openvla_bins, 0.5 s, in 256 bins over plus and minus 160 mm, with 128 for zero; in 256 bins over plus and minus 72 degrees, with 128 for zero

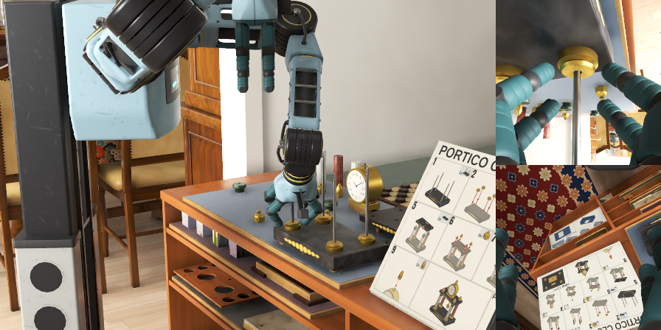R 12 -132 1237, 2 97 25, 1 -25 97, 112, tips 19 -66 131, 19 66 131, -19 66 131, -19 -66 131. L 89 100 1716, -6 61 79, -99 5 -11, 38, tips 19 27 131, 19 -28 131, -19 -25 131, -19 26 131. Base. Camera 603, -2 -97 -25

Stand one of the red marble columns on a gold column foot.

128 128 128 128 128 128 255 128 128 128 128 128 128 128 128 128 128 128 128 131 74 78 128 128 128 87 128 128 128 128 128 128 128 127 129 128 129 128 128 128 128
